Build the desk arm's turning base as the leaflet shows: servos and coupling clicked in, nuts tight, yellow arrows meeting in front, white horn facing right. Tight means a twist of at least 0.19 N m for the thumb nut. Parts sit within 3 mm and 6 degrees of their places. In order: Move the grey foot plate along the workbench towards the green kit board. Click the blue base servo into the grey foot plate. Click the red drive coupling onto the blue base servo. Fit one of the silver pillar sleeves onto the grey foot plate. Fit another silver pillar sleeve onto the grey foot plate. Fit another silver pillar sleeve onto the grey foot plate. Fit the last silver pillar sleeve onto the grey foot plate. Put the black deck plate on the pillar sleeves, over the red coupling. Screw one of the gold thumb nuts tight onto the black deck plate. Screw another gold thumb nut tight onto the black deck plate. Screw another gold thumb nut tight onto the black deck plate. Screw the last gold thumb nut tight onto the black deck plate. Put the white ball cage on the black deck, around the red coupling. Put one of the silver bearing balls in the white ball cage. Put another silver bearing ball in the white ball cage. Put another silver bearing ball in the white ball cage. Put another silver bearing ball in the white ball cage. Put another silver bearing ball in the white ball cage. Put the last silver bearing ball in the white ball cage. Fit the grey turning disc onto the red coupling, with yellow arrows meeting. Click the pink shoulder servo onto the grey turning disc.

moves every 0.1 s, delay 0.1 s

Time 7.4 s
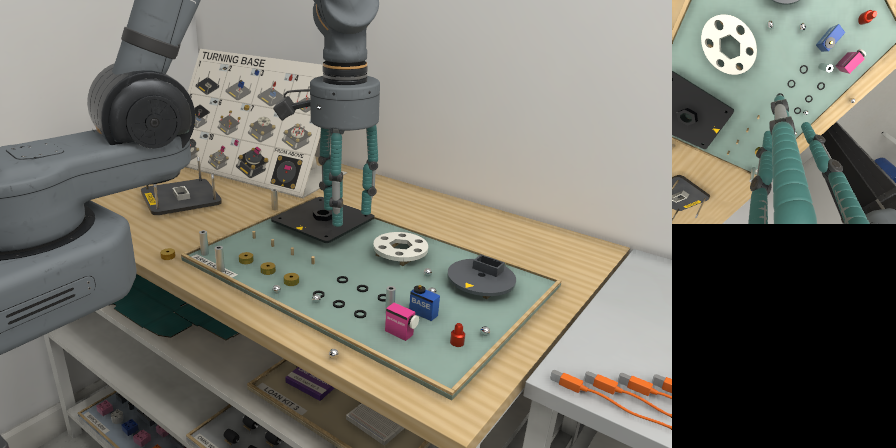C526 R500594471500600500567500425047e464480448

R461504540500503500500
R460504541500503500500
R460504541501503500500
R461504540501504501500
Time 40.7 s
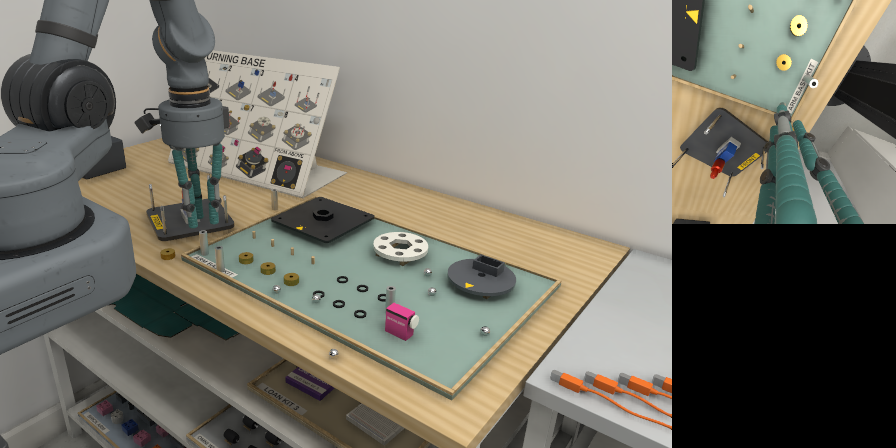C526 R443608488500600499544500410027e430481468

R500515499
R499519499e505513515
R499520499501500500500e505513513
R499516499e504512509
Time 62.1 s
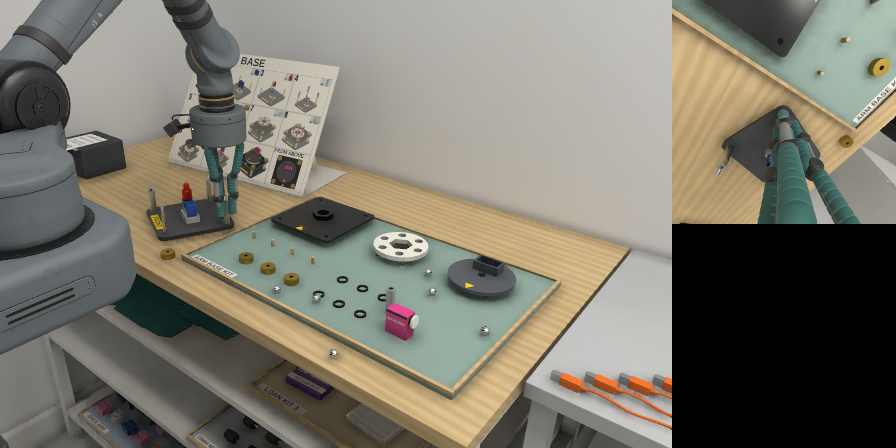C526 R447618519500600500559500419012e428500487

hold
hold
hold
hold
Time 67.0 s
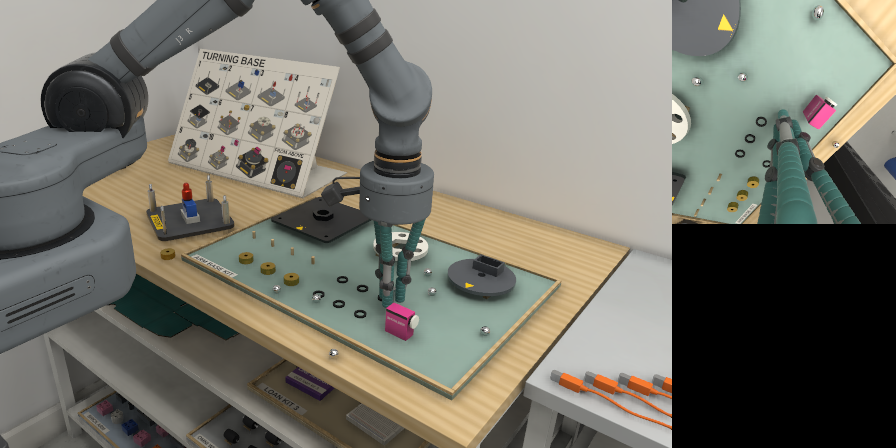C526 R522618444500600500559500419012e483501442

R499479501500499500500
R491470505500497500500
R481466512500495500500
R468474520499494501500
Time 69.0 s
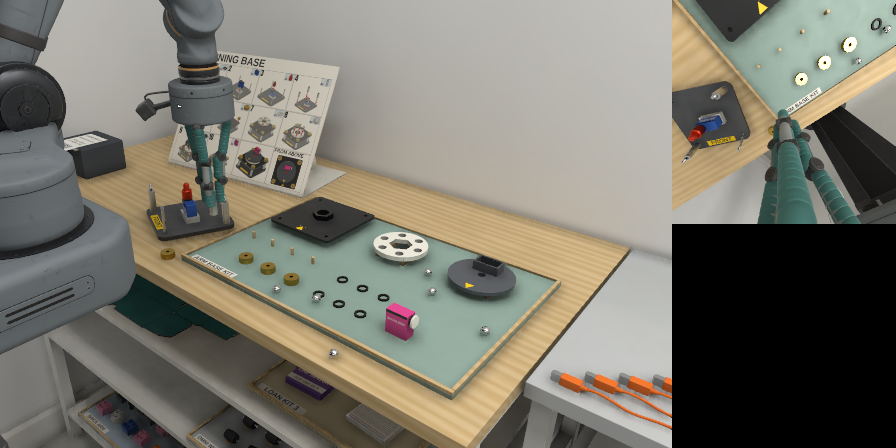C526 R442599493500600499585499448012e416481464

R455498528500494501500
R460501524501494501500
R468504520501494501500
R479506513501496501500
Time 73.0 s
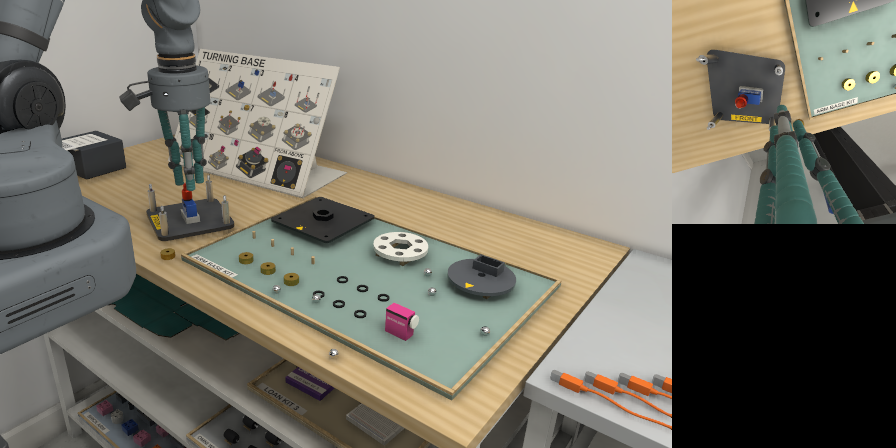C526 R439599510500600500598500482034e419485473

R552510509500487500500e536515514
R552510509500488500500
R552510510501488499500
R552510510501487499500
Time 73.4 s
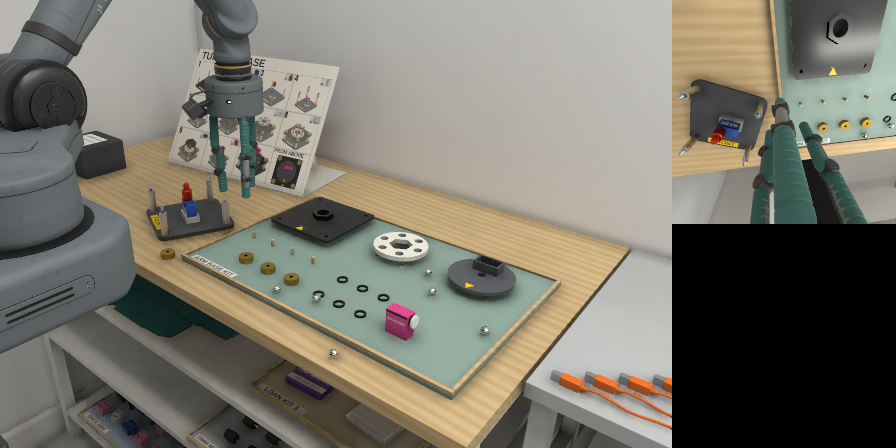C526 R462604514499600499600501501048e436491479

R551510509501487499500
R551510510501487499500
R549510510501488499500
R543509508500488500500
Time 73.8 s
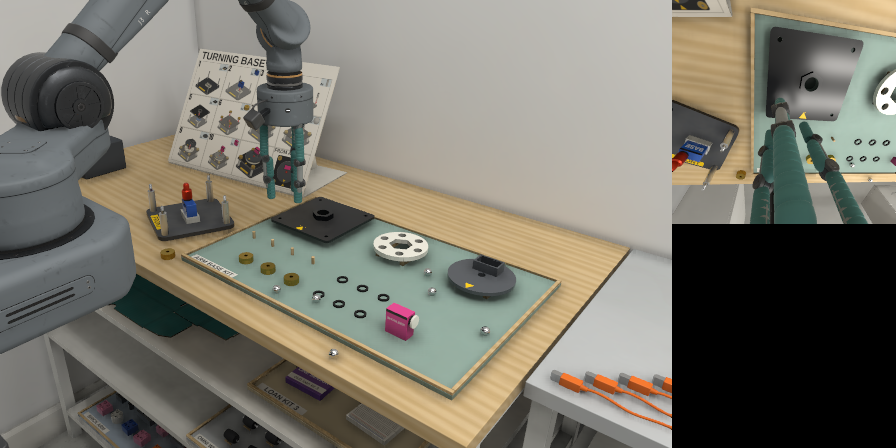C526 R483608518500600499598500520048e452499483

R535509506500488500500
R524509505501491499500
R514508503501494499500
R506504502
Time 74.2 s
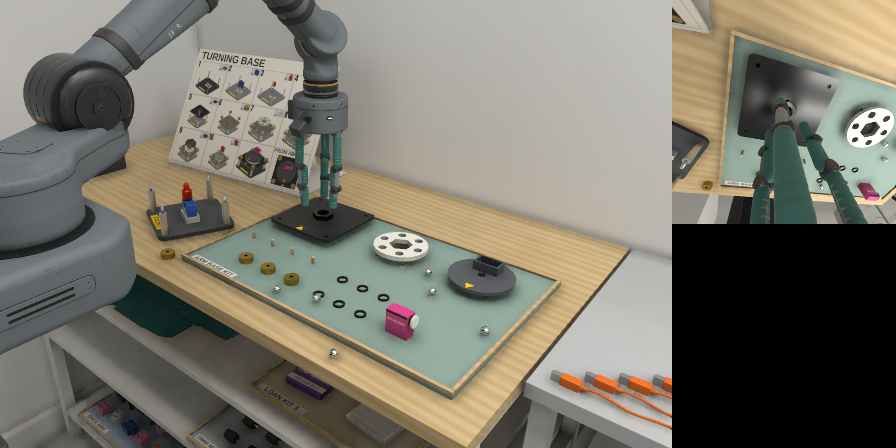C526 R495612520499600499594501534048e462506485

hold
hold
hold
R499508500
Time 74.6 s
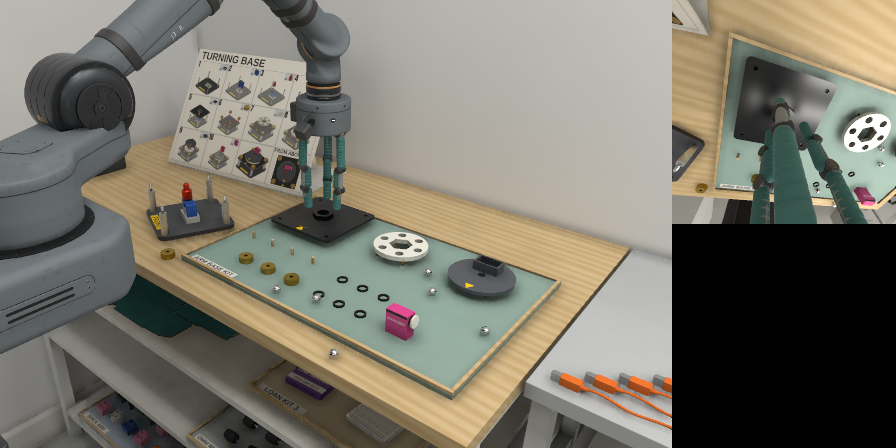C526 R495612520500600500594500534048e462506485

R498515500
R499517500
R500512500
R500506500
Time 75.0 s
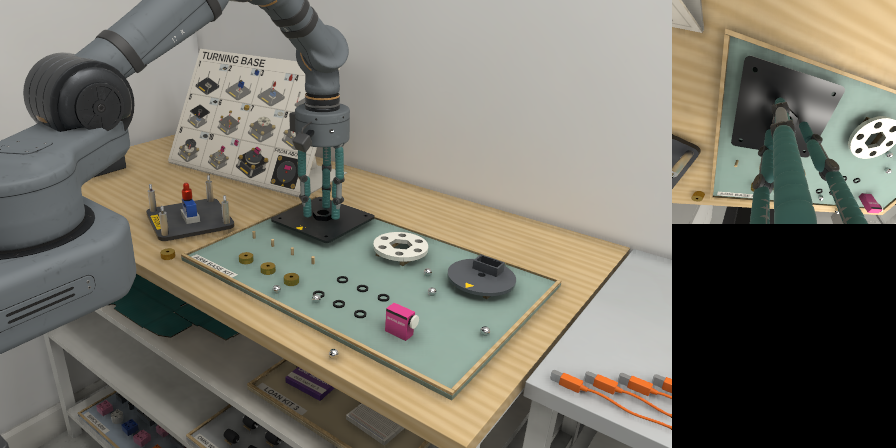C526 R495618520500600499594500534048e463509487

hold
hold
R500500500501500500460
R500500500500500500460
R500500500500500500460
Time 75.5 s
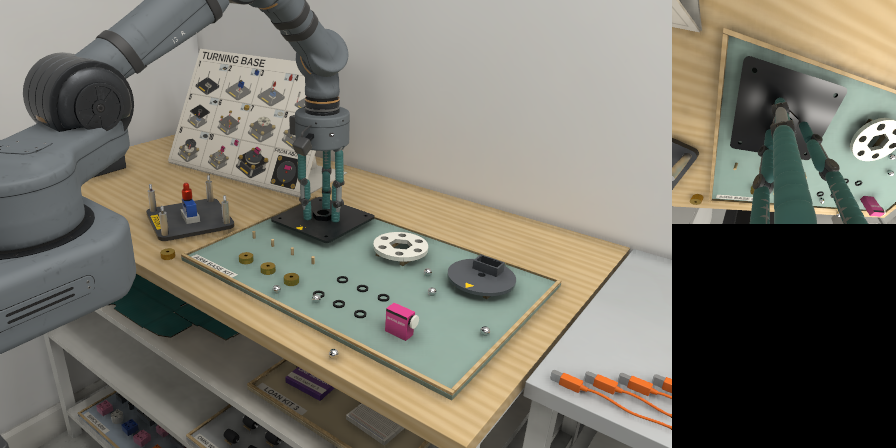C526 R495618520500600500594500534044e463509487

R500500500500500500460
hold
hold
R499499500
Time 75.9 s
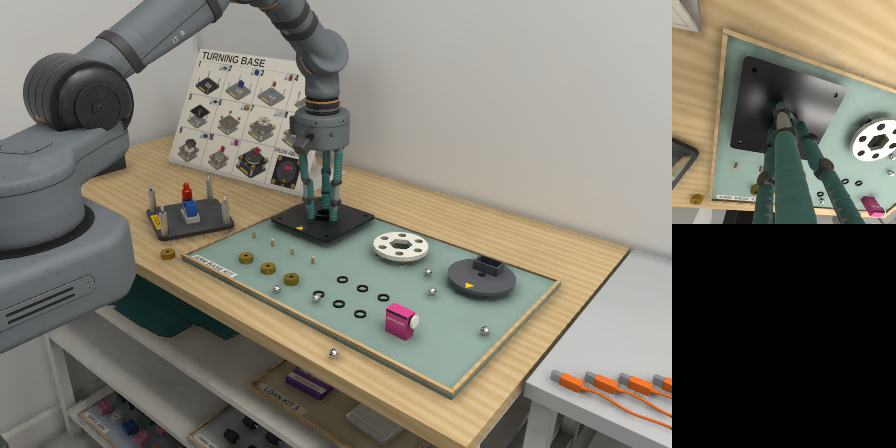C526 R495618520500600500594500534035e463509487

R499490500500502500500
R498480501500504500500
R487471501500506500500
R473468502500507500500
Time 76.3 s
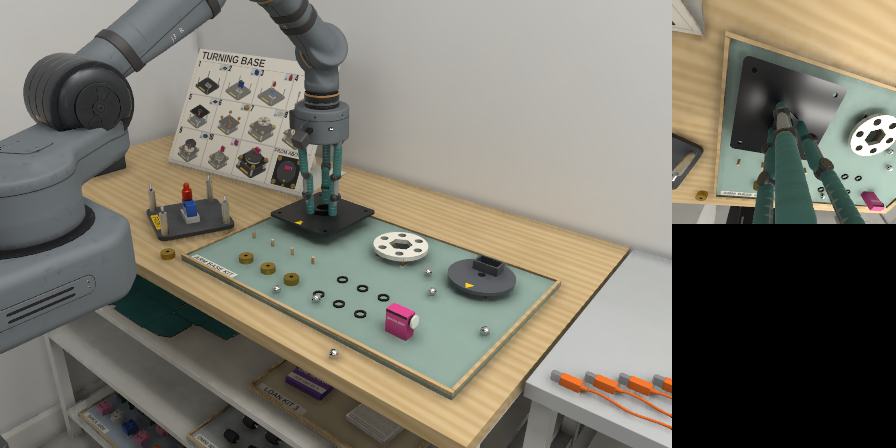C526 R494613520500600500595500530035e460504485

R459474504499507500500
R452483505499507500500
R449488505499507500500
R448490504500507501500e461489498
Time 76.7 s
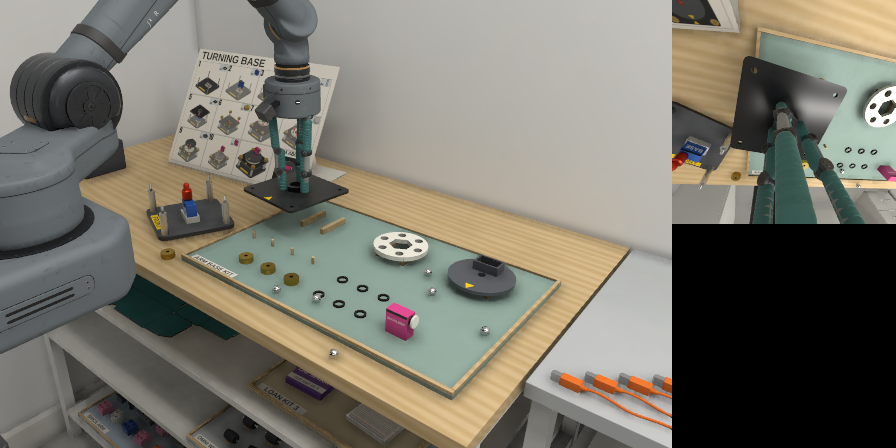C526 R476603522501600500598499520035e444495484

R448490504500506501500
R448490504500506501500
R448490505499507500500
R448491505499507500500
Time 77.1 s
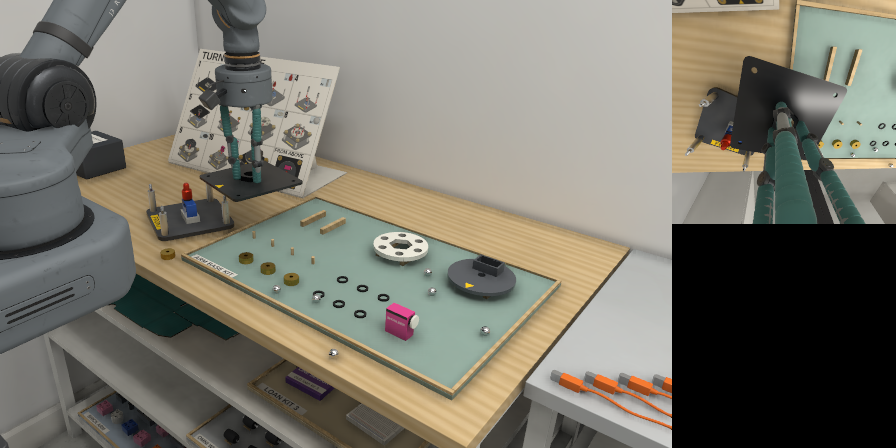C526 R454599524500600500600500510035e428491482

R449493505500507500500
R451497504500507501500
R460507503500507501500
R473516502500506501500
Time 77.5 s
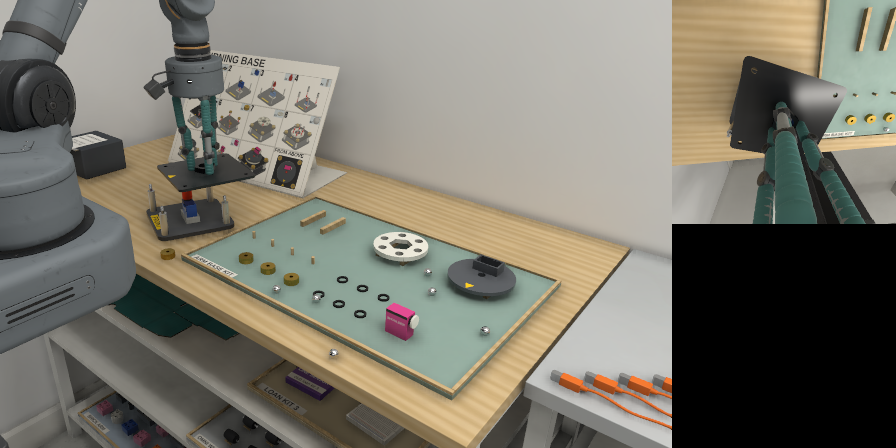C526 R432597526500600500600500499035e415489482

R486518501500505501500
R496514501
R500507500500501500500
hold
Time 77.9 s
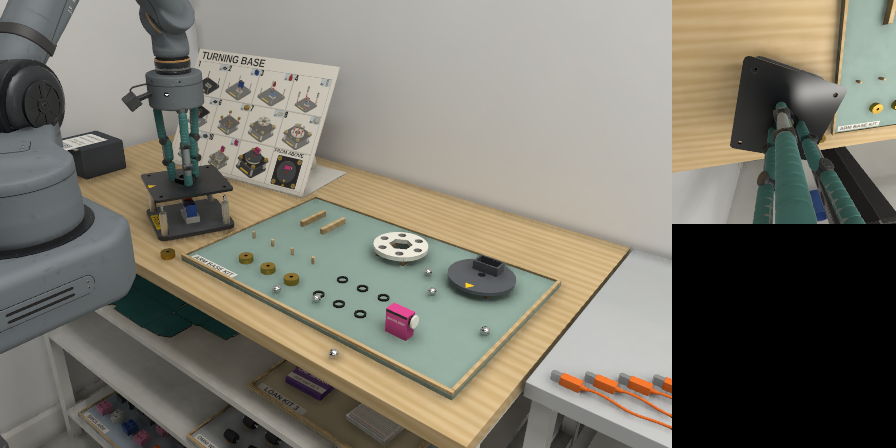C526 R427604526500600499600500493035e414492485

hold
R500503500
R500506500
R499505500
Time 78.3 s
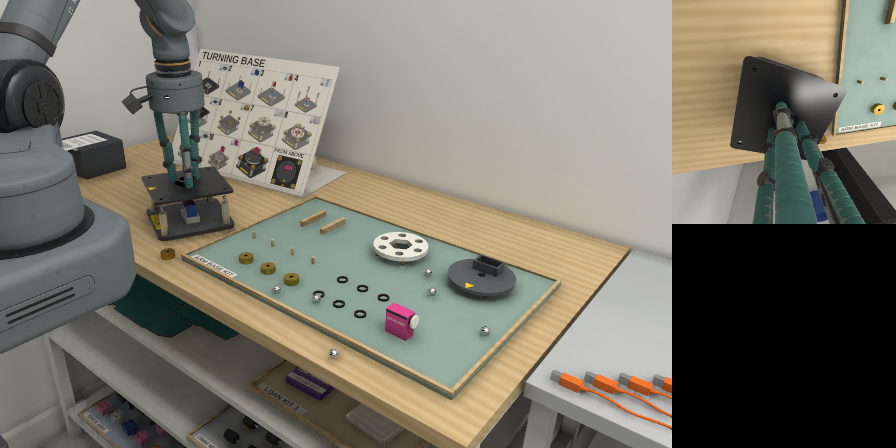C526 R427605526500600499600500493035e414493485

R499503500
R500503499
R500504500
R500507500
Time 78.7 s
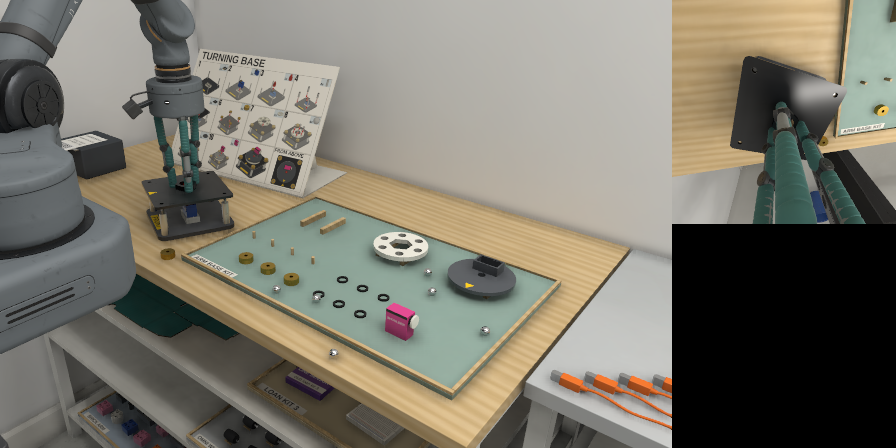C526 R427607526500600499600500493035e414493486

R500510500
hold
R500502500
R500500500
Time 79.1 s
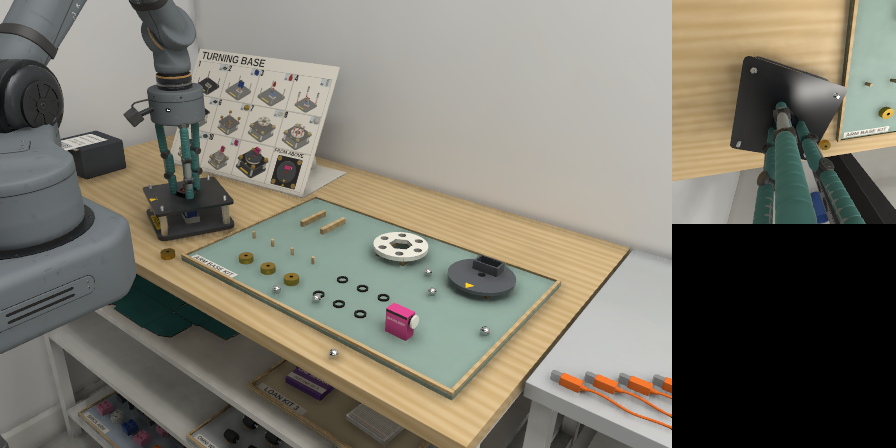C526 R427610526500600499600500493035e414495487

hold
hold
R500500500500500500510
hold
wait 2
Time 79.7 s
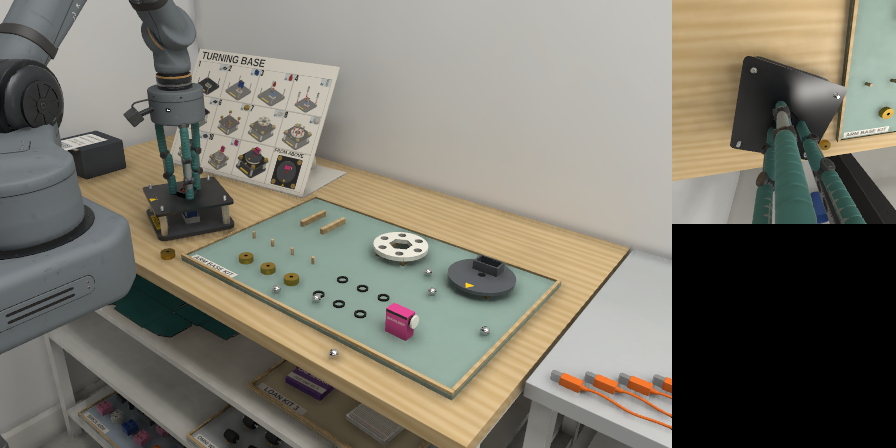C526 R427610526500600499600500493045e414495487

R500499500
R500493500500497500500
R500485500500493500500
R500478499500487500500
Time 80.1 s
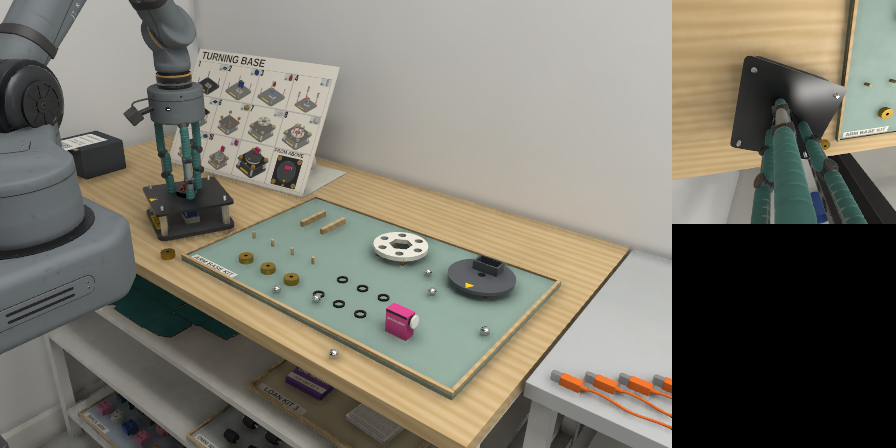C526 R427608526500600499600500496045e414493486

R500476496500483500500
R500479488500482500500
R500485479500481500492
R499492472500481500500
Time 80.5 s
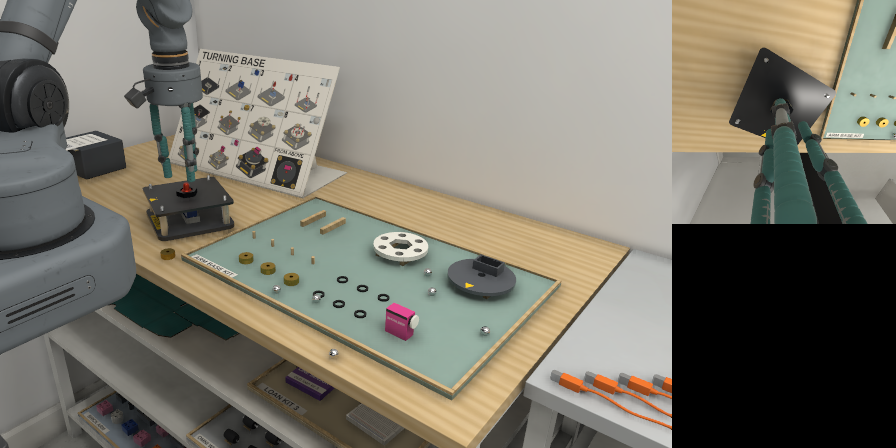C526 R427599522500600500598500521045e413486478

R499499470499481500500
R499503469499481500500
R500505469499481500500
R499506469499481500500e497494486
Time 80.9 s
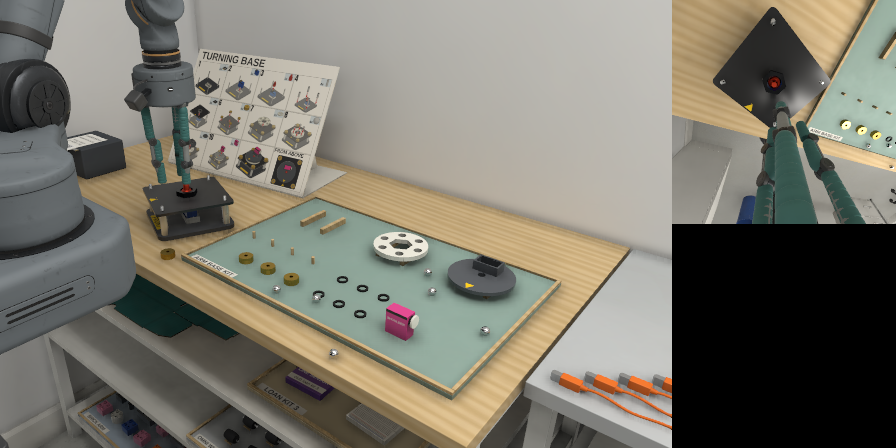C526 R427598510500600501588499548037e412482470

R499506469499482500500e497496487
R498508470499482500500
R499511471499481500500
R500515474499481500500
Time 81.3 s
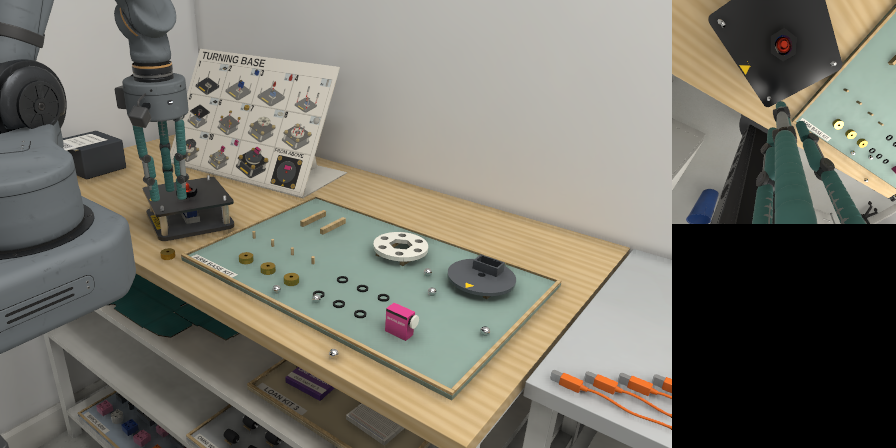C526 R426602496500600501571500570037e412480465

R500519479499481500500e502506503
R500522487499481500500e502511508
R499523494500481499500e504514512
R500521498500481499500e504515512
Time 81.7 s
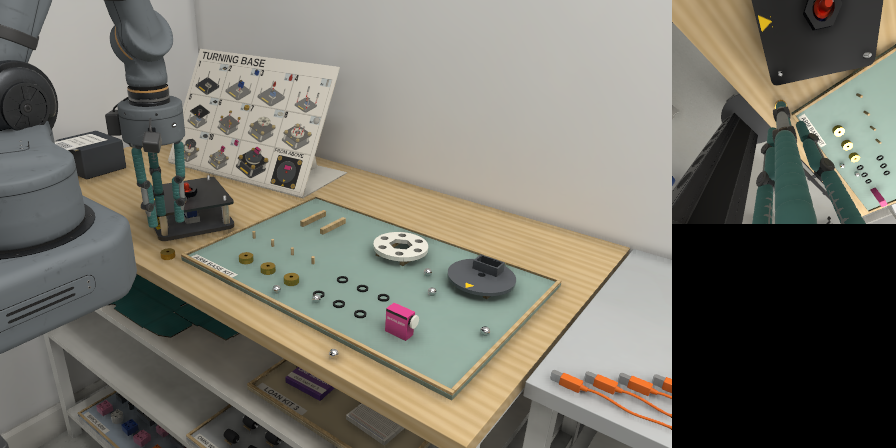C526 R426610489500600500548500588037e414484469

R500518500499483500500e502513509
R500514500500487500500e502512506
R500511500500491499500e500508504
R500506500
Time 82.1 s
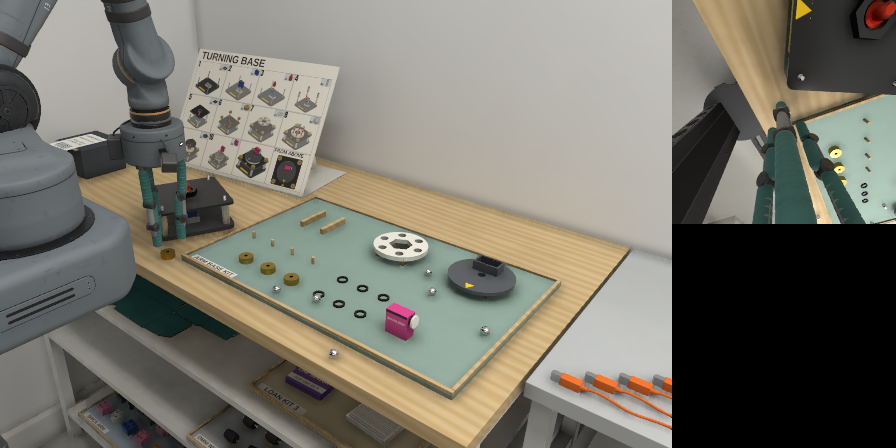C526 R426617489499600500527500596037e415489472

hold
hold
hold
R500507499
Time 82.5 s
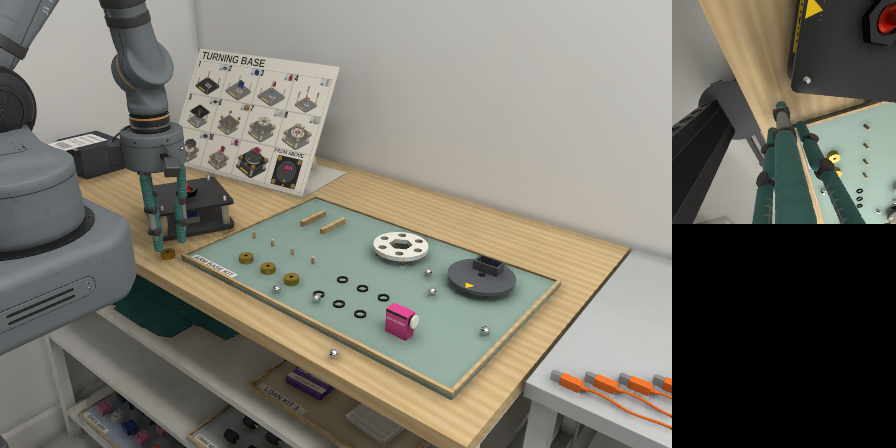C526 R426618489500600500525500597037e415490472

R500515499e503513506
R500516500e502513505
R499512500
R500506500
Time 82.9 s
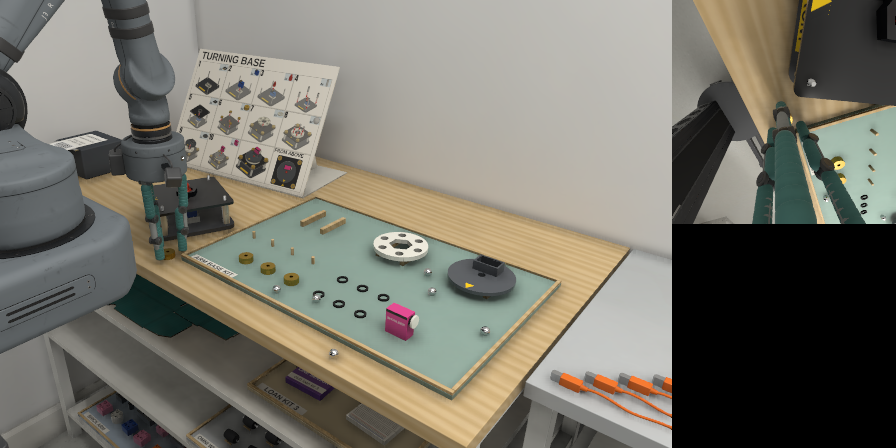C526 R426624488500600500525500597037e417495475

hold
R500500500
R499500500500500500463
R500500500
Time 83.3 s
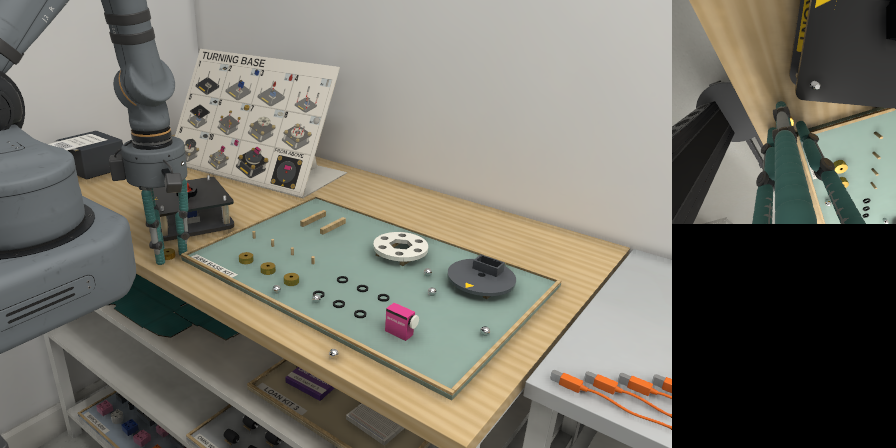C526 R426625488500600500525500597037e417495475

hold
hold
hold
hold
